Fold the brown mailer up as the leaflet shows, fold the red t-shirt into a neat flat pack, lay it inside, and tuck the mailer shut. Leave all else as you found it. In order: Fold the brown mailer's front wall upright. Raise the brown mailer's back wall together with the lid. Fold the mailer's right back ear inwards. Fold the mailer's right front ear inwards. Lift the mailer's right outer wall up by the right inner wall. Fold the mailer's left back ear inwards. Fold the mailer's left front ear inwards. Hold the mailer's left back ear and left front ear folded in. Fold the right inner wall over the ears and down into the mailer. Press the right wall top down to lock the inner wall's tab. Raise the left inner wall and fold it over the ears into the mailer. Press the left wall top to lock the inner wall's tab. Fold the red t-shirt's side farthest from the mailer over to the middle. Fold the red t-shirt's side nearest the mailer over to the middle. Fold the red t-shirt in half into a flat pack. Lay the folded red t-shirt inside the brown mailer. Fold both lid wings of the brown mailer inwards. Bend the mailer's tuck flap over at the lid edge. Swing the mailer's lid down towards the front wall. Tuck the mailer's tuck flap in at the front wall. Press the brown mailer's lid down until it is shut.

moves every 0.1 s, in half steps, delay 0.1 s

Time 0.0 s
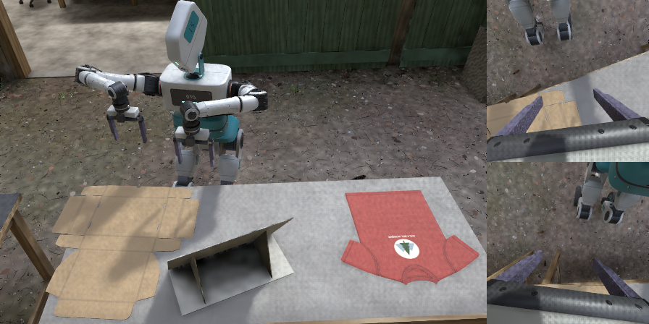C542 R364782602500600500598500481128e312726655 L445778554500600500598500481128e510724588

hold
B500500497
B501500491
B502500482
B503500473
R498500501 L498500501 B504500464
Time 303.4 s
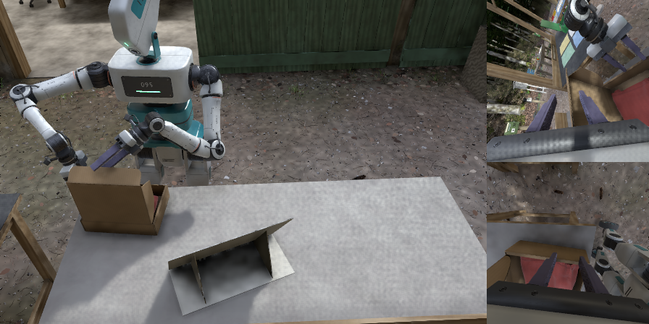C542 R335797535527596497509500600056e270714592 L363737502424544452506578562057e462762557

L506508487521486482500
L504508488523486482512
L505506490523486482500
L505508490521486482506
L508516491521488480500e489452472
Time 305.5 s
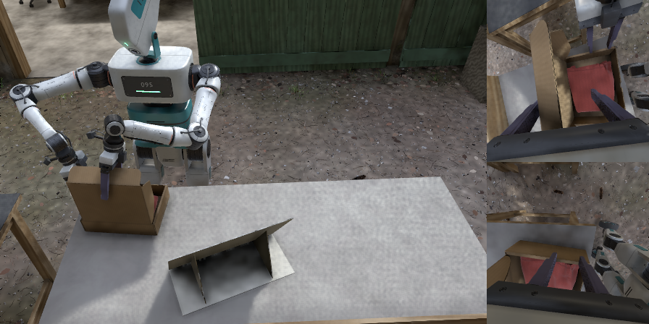C542 R335797535527596497509500600056e270714592 L371761502477596482509521597115e449729539

L503500527e511486494
L502500525503500497500e505490496
L502500525503500495500e503488497
L503502527e503490497
L502502525501498497500e503490497
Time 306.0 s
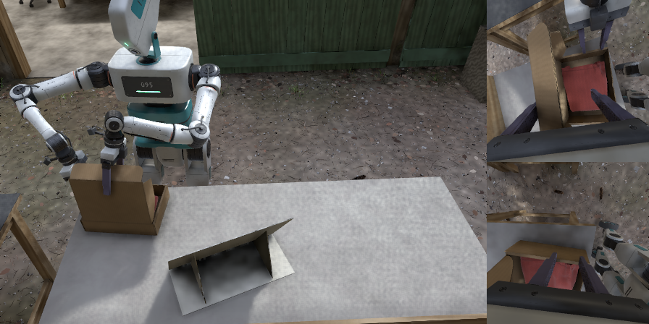C542 R335797535527596497509500600056e270714592 L371761510480597483509519598115e452726538

L501502523503498497500e501490497
L501504521503500497500e501488497
L501504521503500497500e501488497
L500504519503500495500e501488497
L501504516e501488497
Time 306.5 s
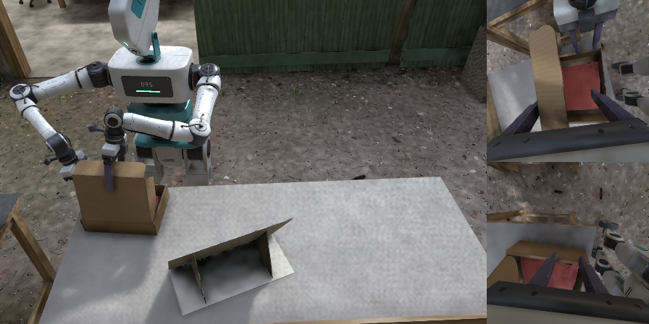C542 R335797535527596497509500600056e270714592 L372761515483597484509517598115e452723537

L500504519501500497500e501488497
L500504519503500497500e499488498
L500506519503500497500e499488498
L500506519503500497500e499488498
L501506516503500497500e499488498
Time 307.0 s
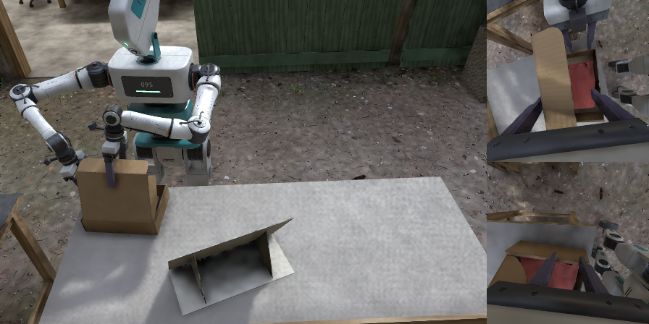C542 R336797535527596497509500600056e270714592 L372763520487598486509516598116e452719536

L501506516503500497500e497490499
L501508516503500497500e496494499
L501510516503500497500
L501510516503500497500
L501510516503500497500e496492499
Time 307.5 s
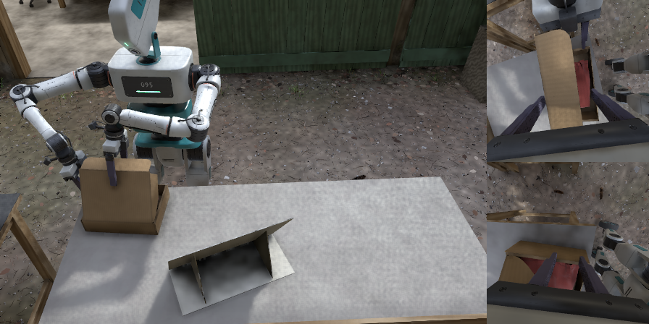C542 R336797535527596497509500600056e270714592 L373764525490599487509513599115e452718536

L501510516503500497500e499482498
L501510515503500497500e497484499
L499508511e500498500
hold
hold
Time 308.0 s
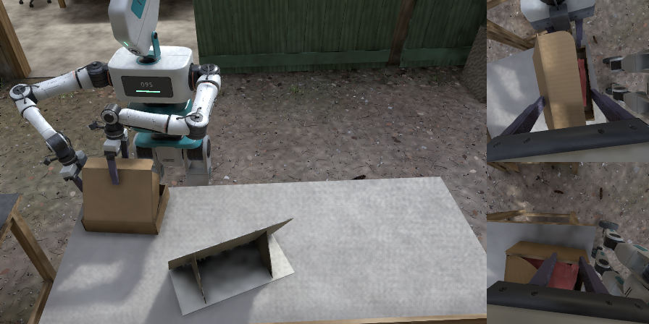C542 R336797535527596497509500600056e270714592 L373766528493599488509513599116e452715536

hold
L499508509504500499500
L499512517503500497500
L501516521505500496500
L498516520507502496500
L498518520507502496500
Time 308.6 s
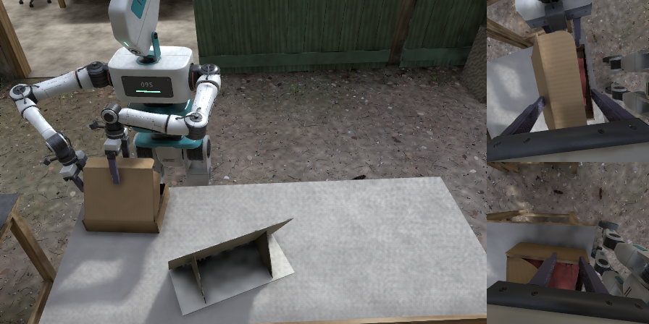C542 R335797535527596498509500600056e270714592 L374767530495599488508513599116e450715536

L499520522
L499524523509502497500
L498528524511504494500
L499532528513504494500
L498538532515504495500
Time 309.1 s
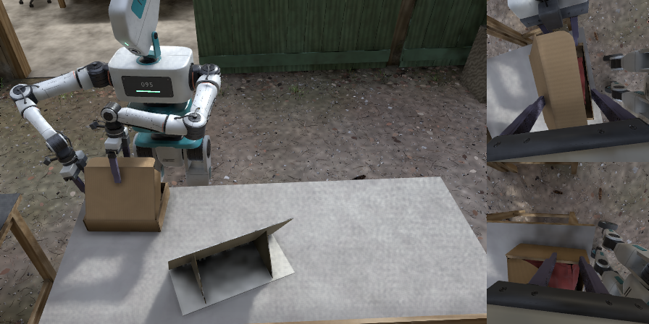C542 R335797535526596498509500600056e270714592 L374768532497599485507515599117e449715536

L498542532
L498544537521506495500
L499544536
hold
hold
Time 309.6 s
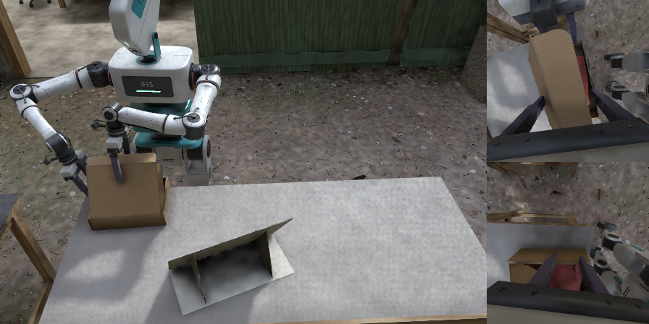C542 R335797536526597499509499600056e270714592 L374770535498599484506516599117e449716536

hold
hold
hold
hold
L500504500504502499497
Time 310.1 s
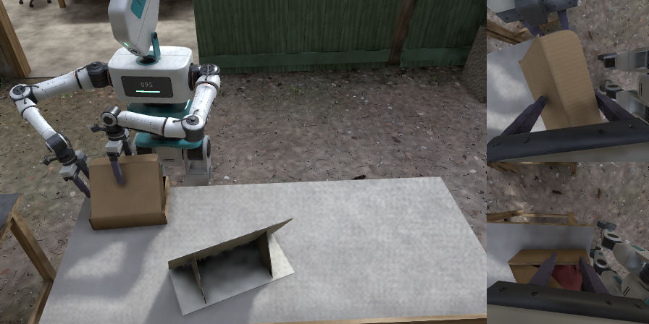C542 R335797536526597499509499600056e270714592 L374774537499600491508509599116e448718537

L500504500504502499509
hold
R500504494
R500494494
R498484494
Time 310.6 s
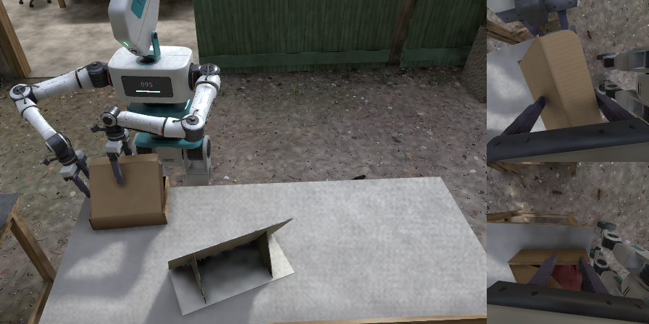C542 R335797536526597499509499600056e270714592 L374774537499600492509508599116e448718537

R497480499
R496482501498502494506
R494490506498504482500
R492498513497504472513
R490498514496504468500 L500504500
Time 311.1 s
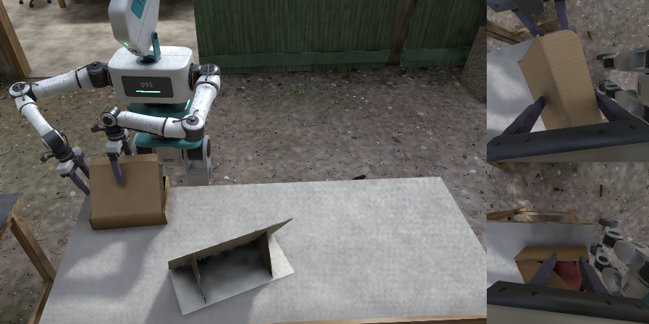C542 R334793536535594496511500599056e267714600 L374774537499600492509508599116e448718537

R492498513494504468514
R492498513496504468500
R492496513496504468507
R489494512496504468500
R490496514496504470507
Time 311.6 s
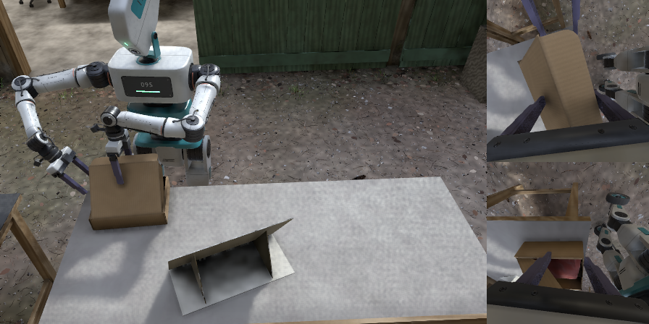C542 R332792540561579490515501599083e264714614 L374774537499600492509508599116e448718537

R490496514496504470500
R493496511496504474500
R495498504
hold
hold
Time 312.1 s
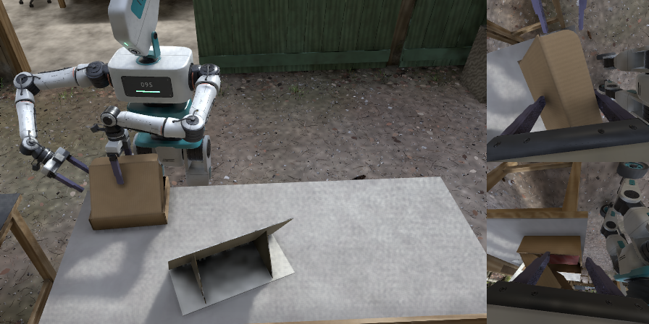C542 R329791543575564486518500598090e263714618 L374774537499600492509508599116e448718537

L498504507504498501510
L496506514504494501508e494494500
L495510516504492499500e492494501
L495512516506490498511
L496512514508490499500
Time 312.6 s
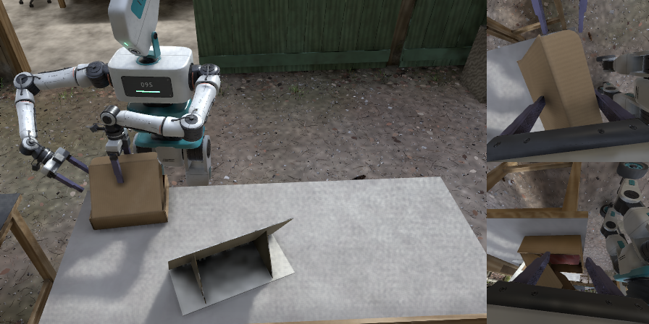C542 R329791543575564486518500598090e263714618 L373775540500600493503507600124e447718537

L496510512506492500500
L496506508504494499500
L499502504502498499500
R500500500
hold
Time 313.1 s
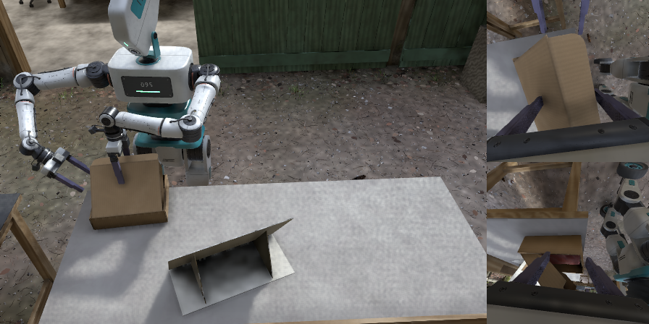C542 R329791543575565486518500598090e263714618 L372776542500600495498505600127e446719537

L500502500
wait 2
L497506503502496499500
L496508506504492499500
L494510508504492501500
L496512508504492501500
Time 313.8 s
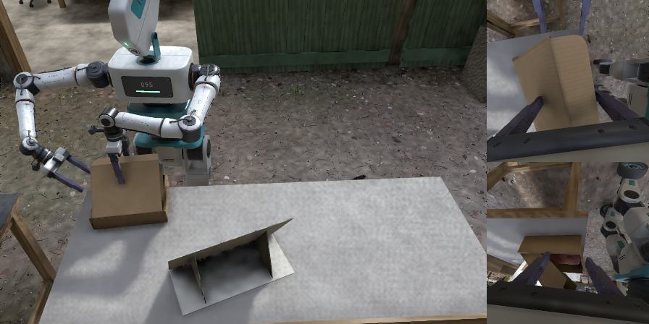C542 R329791543575565486518500598090e263714618 L371777543500600497495503600127e445720538

L498512507504496501500
L500510506
hold
hold
hold
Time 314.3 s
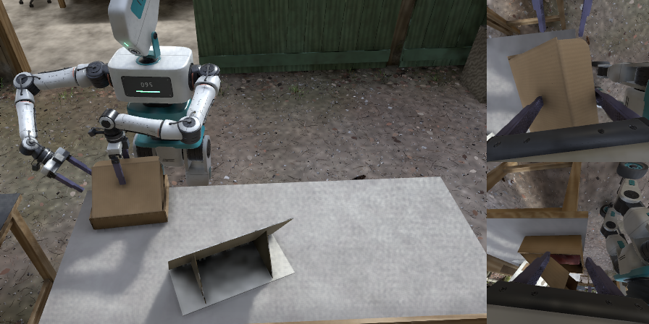C542 R329791543575565486518500598090e263714618 L371779544500600498492502600127e445721538

L499506503504500499500
L499510504504500501500
L500512506504500501500
L500512506
L500512506504500501500
L500514506506500500500
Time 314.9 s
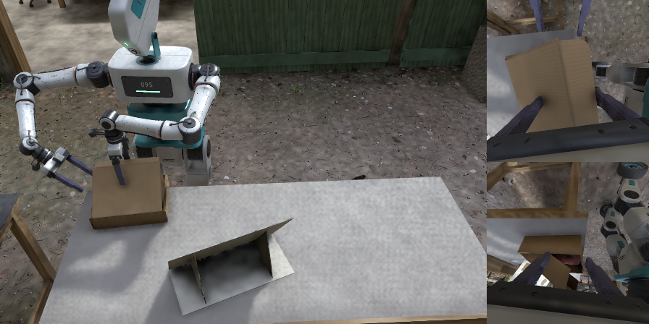C542 R329791543575565486518500598090e263714618 L371780545500600499492501600128e445722538

L501516508508500499500
L501518508510500499500
L501516508
hold
L500512506515500499500
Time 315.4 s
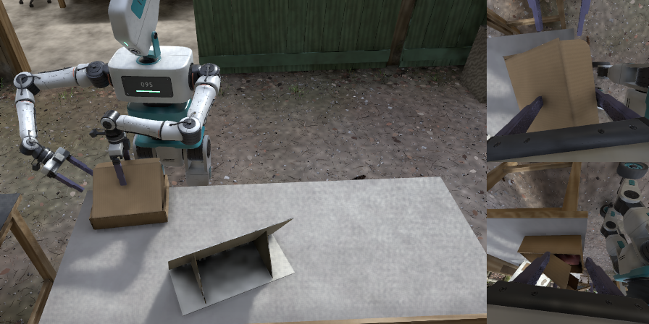C542 R329791543575565486518500598090e263714618 L371782546499600497492503600128e445722538

hold
R499498498500500500506
R501482496 L500510506512500498500
R500464494500500500513 L499510504508500499500
R499458492500498500500 L499508504506500500500
R499456492500498500508 L499506503506500498500
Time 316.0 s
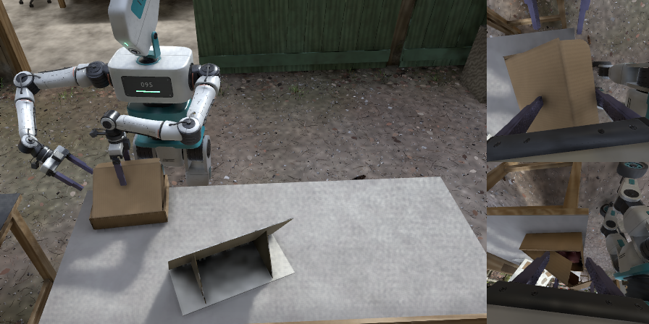C542 R330787542575565486518500598100e263713619 L371782546500600496492504600128e445722538

R500456494 L499504503504500499500
R500456494499498498507 L498504501500500500500
R502458493 L500502500500500500500
R504460492 L499500498498500501500
R518478498502498499500
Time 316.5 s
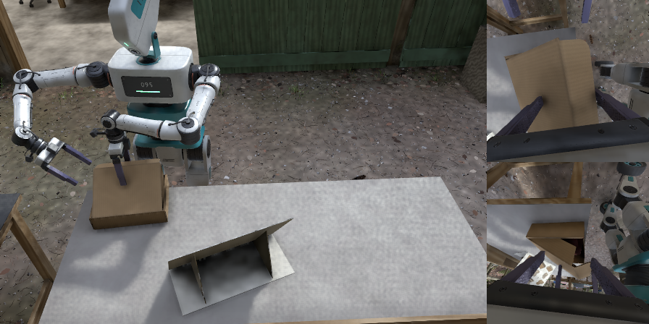C542 R330774540576564487516501599115e263712620 L371782546500600494492506599128e444722538

R536494501
R544502500500500500500 L498500501502500499500
R539504504
R522504503
hold
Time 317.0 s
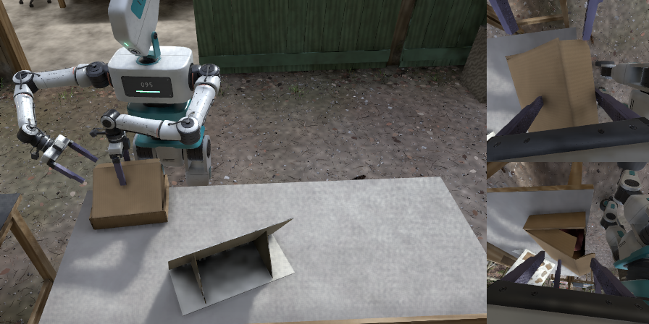C542 R339772540576564488516500599115e263712618 L370782545500600493492507599127e444722538

R502500499
hold
hold
R508504499
R516506499
R519508500
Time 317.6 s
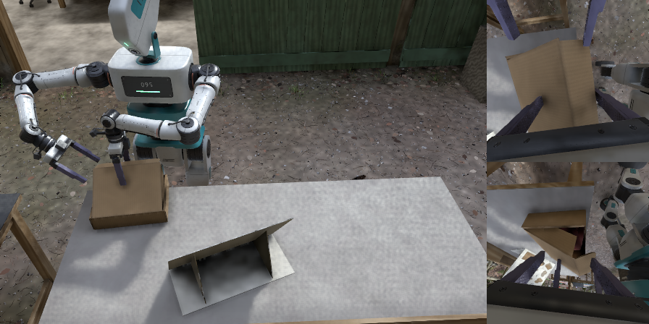C542 R341772540576564488516500599115e263712617 L370782545500600493492507599127e444722538

R516508499
R509508497
R504508494
R501508496
R499508496
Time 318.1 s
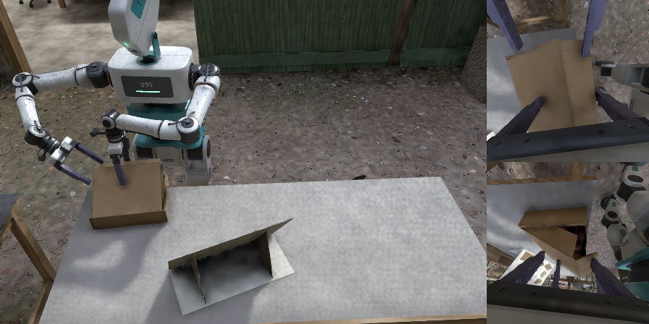C542 R344774539576564488516500599115e264713615 L370782545500600493492507599127e444722538

R500510494
R502510493
R501506496
hold
hold
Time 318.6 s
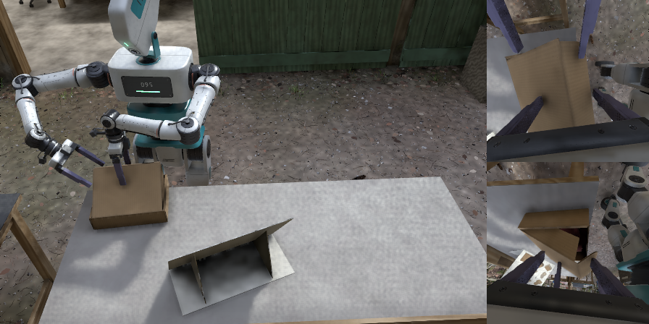C542 R344776539576564488516500599115e264714613 L370782546500600493492507599127e444722538

L500496500509500501500
L500492500517498501494
L500490500522498501500
L500490500522498501492
L501494497
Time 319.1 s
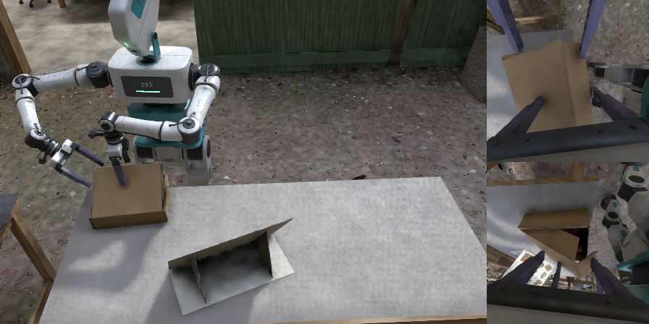C542 R344776538576564488516500599115e264714613 L370780546499600506491494599127e445723538

L500500494
L499502492500500500500
L499502492500500500492
L500502494
L500502494500498500492
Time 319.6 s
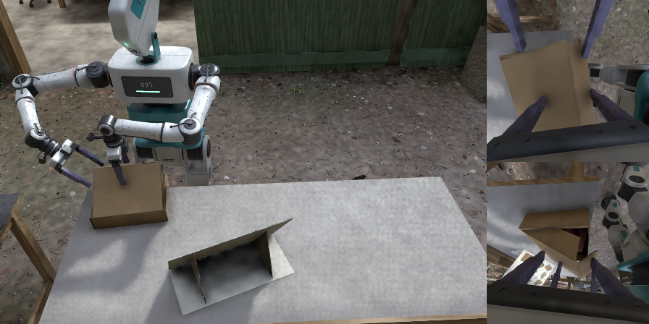C542 R344776538576564488516500599115e264714613 L370780544499600510491490599111e445723538

L502502493
R498500501 L501502491498500501494
R491492503 L500504494496500499500
R484484508 L501506497496500499497
R480480509 L500508500494500500500
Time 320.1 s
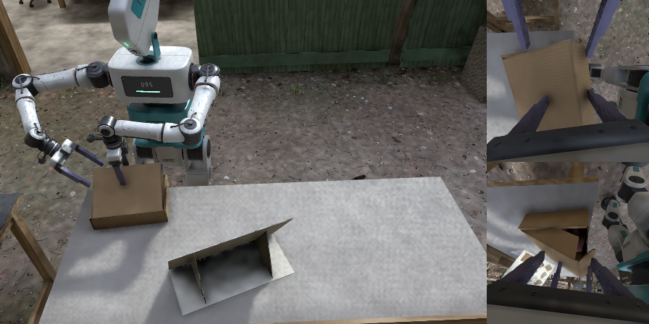C542 R342775539576564488516500599115e264713615 L370781543499600508490492599095e445723538

R480480509 L500510500491500499500
R472488505 L499510498489500499500
R462494500 L499510498489500499495
R456496496 L501510497489500499500
R459502497 L500508500491500499500
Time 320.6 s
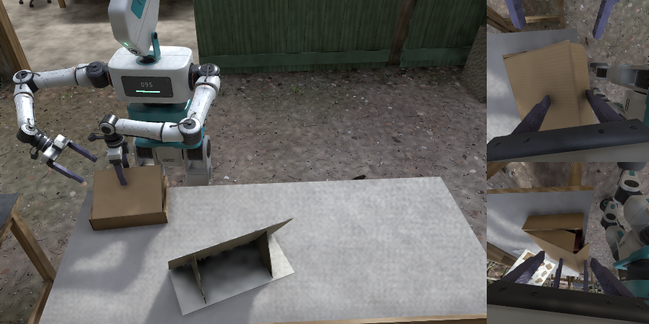C542 R334771540576564488516500599115e263712619 L370783543500600500490500599090e445723538

R473524501 L499508498491500499500
R489548504 L499508498491500499500
R495558504
R495558504
R493560504
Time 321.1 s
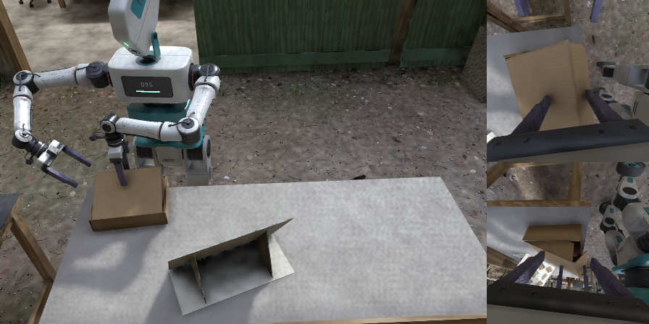C542 R329780541576564488516500599115e263713618 L370785542501600493490507599090e444722538

R494556506
R495534504
R498510501e499494496
hold
hold
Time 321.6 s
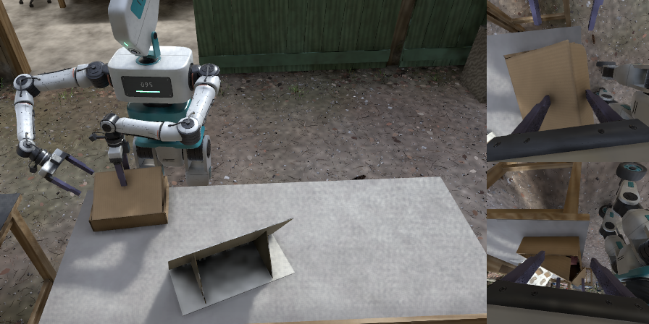C542 R328791541576564488516500599115e264715616 L370785542501600493490507599090e444723538

hold
R506502487499494511500
R513504475501490523503
R514504468501490527500
R513504468501490527500
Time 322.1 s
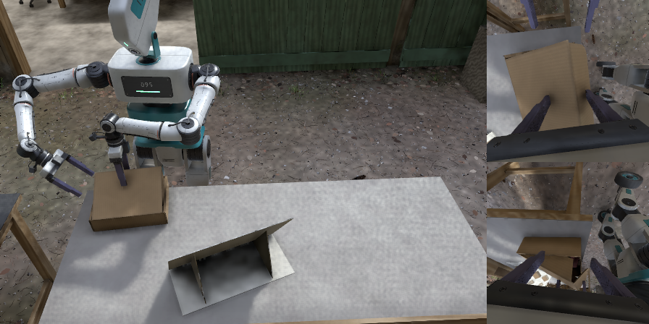C542 R329791538569572492511501599115e264715610 L370784542501600494490507599090e444723538

R513502470501488527500
R513502470501488527500
R511502469501490527500
R511504469501490527500
R511504469500488525500
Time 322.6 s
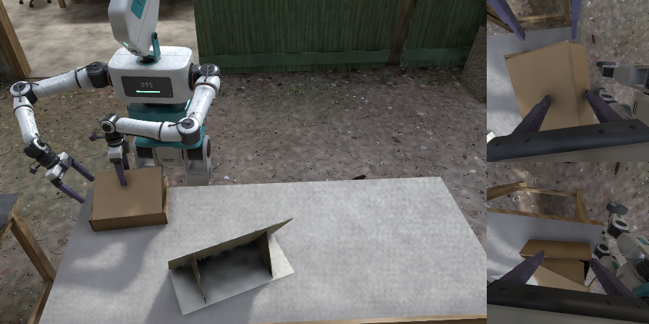C542 R332792530551586498501502600118e268715598 L370784542501600493490507599090e444723538

R511502469500488525504
R511500469501490527500
R511500471500490525500
R509506482501494515500
R507514496
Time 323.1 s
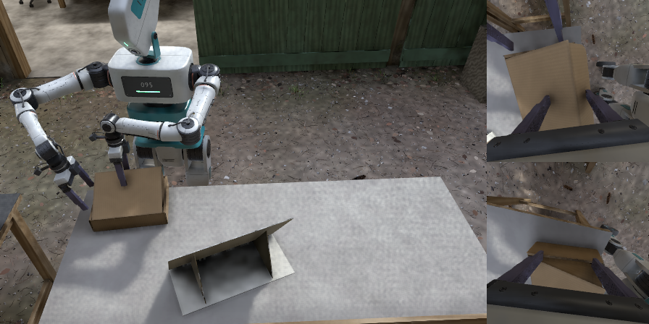C542 R336792521527596503489500599122e277713580 L370784542501600493490507599090e444723538

R506516500
R506514500
R504514501
R501514502
R500514500
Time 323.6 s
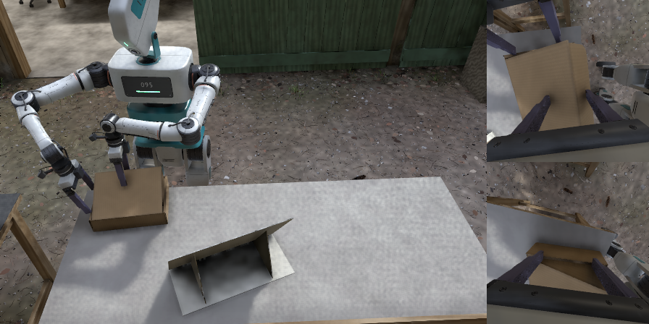C542 R337796521526597503489500599122e277714579 L370785542501600494490507599090e444723538

R499512498
R499514498
hold
hold
R499514498499500503500 L499502496500500500496
L499502496500500500494
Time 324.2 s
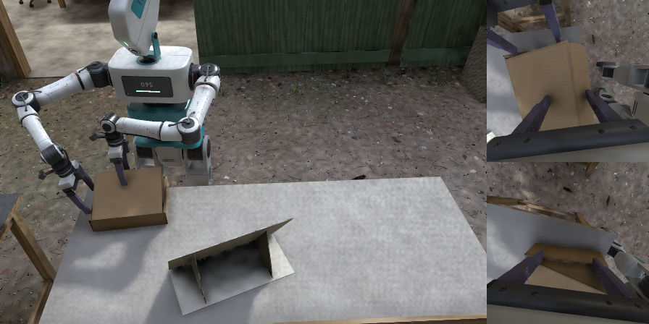C542 R337797521527596503489500599122e278715579 L370784543501600493490507599090e444723538

L498502494
L500502494496500499500
L499500492494498500496
L500502494496500499494
L499502492496500499500
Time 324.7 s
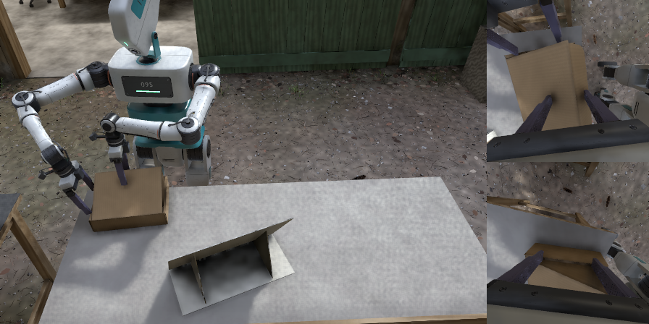C542 R337797521526596503489500599122e278715579 L370784542501600491489509599078e444722538

L499504492494500500497
L499504492494500500500
L499502492494500500497
L499502492493500498500
L499504492495500497497
